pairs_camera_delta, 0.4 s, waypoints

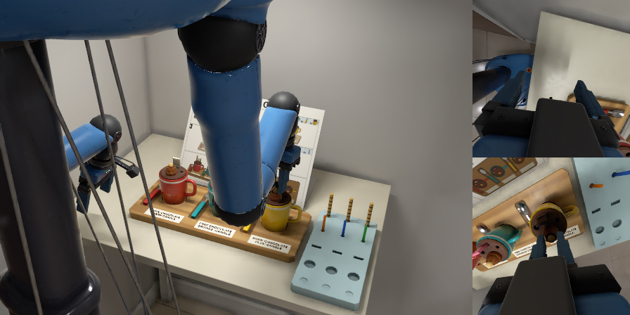R 105 73 1232, -3 86 51, 81 32 -50, 23. L -377 106 1258, -29 77 57, 34 -47 81, 94. Base. Camera 843, 3 -86 -51

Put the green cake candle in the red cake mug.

R: position x=+32 y=-9 z=-15 rotation rx=+0.2 ry=-6.4 rz=-3.8 | base forward=+0 left=+0 turn_left=+0.0
